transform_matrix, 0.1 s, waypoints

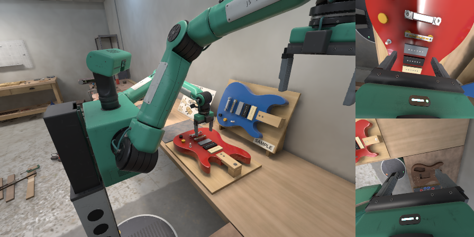R 387 -569 543, 0 0 -100, 0 -100 0, 110. L 536 -8 146, 0 0 -100, 100 0 0, 95. Base. Camera -19 -737 655, 42 81 -41, 87 -49 -6
right matrix: 1.000 0.000 -0.002 0.387 0.000 -1.000 0.002 -0.569 -0.002 -0.002 -1.000 0.543; gripper: 0.110
left matrix: -0.002 1.000 -0.003 0.536 1.000 0.002 0.000 -0.008 0.000 -0.003 -1.000 0.146; gripper: 0.095
base: 0.000 0.000 0.000

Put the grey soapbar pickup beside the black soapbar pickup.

right matrix: 1.000 0.000 -0.001 0.387 0.000 -1.000 0.001 -0.569 -0.001 -0.001 -1.000 0.542
left matrix: -0.004 1.000 0.004 0.512 1.000 0.004 0.005 0.012 0.005 0.004 -1.000 0.216
